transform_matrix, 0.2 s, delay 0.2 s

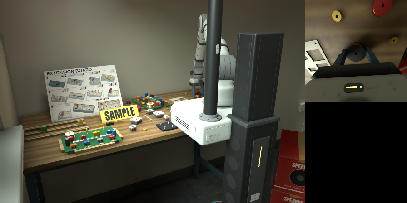R 625 -242 15, 0 0 -100, 5 -100 0, 60. Base. Camera -860 716 544, 88 -36 -31, -39 -92 -2
matrix: 0.999 0.052 -0.004 0.625 0.052 -0.999 -0.003 -0.242 -0.004 0.002 -1.000 0.015; gripper: 0.060
base: 0.000 0.000 0.000

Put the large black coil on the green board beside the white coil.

matrix: 0.999 0.052 -0.006 0.626 0.052 -0.999 -0.001 -0.242 -0.006 0.001 -1.000 0.021; gripper: 0.046
